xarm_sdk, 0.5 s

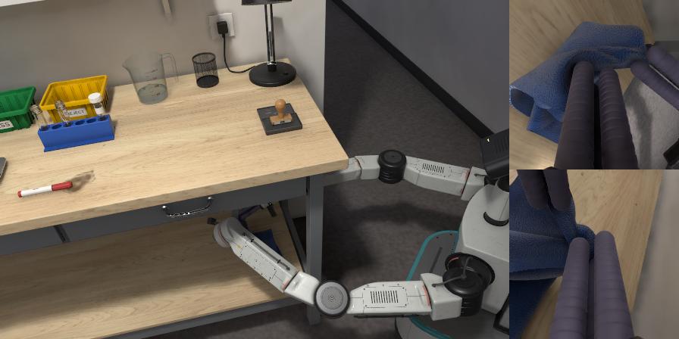R 883 223 405, 60 64 -47, 32 34 88, 8. L 866 284 391, 40 -59 -70, 21 -68 70, 8. Camera 97 1112 1605, 48 -61 -64, -83 -56 -9
right.set_servo_cartesian([882.9, 223.3, 405.2, 117.9, 0.1, 136.9])
right.set_gripper_position(60)
left.set_servo_cartesian([865.8, 284.3, 390.9, 135.1, -8.3, 25.5])
left.set_gripper_position(59)

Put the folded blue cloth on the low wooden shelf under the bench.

right.set_servo_cartesian([884.6, 224.0, 403.9, 117.9, 0.2, 136.9])
right.set_gripper_position(33)
left.set_servo_cartesian([882.6, 291.2, 378.7, 135.0, -9.0, 32.8])
left.set_gripper_position(251)
